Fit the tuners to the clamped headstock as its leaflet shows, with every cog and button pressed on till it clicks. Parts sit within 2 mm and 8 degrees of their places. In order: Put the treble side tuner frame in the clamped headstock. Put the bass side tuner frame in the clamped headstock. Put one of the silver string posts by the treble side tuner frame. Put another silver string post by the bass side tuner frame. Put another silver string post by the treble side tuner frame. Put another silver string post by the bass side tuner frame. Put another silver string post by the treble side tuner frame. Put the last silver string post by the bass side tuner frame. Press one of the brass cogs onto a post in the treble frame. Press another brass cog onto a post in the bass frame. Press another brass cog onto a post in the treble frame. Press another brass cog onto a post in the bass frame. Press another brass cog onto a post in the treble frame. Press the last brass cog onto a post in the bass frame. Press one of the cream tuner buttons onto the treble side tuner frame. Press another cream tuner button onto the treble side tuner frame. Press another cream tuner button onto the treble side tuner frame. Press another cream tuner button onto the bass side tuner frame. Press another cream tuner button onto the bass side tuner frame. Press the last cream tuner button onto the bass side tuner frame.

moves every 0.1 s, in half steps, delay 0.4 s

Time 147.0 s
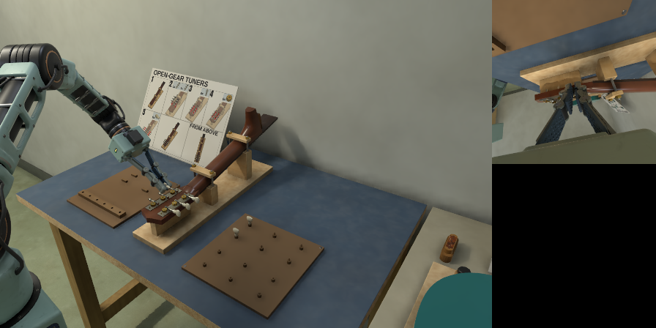C530 R437649481564562454558500581007e392554442

R500500500500500500511
hold
hold
R496498503
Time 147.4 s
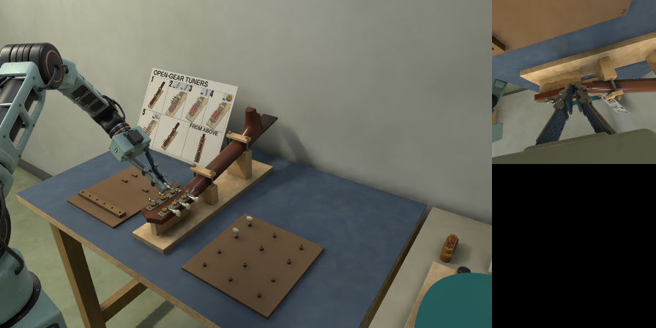C530 R438649481564562454558500581007e393553442

R485486510
R474474518
R473466520
R480462516501500503500
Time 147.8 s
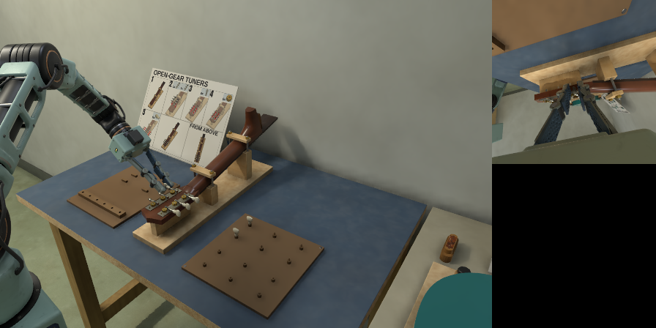C530 R438649480564562454558500581018e393553442

R509460505508500511500
R539460491515500519500
R569466478522502530500
R582478469529500543500
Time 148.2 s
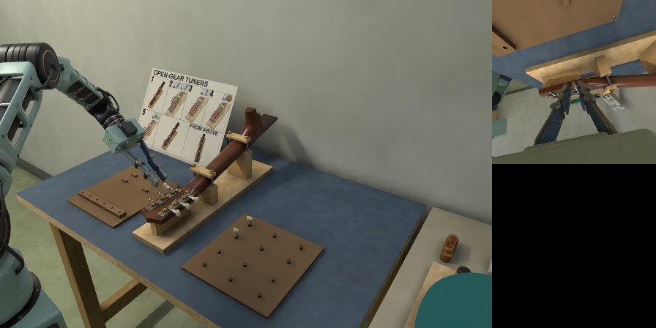C530 R433643484564562454558500581018e391553441

R591486465534500547500
R593494461534500547500
R592504463532500547500
R589512466532500547500
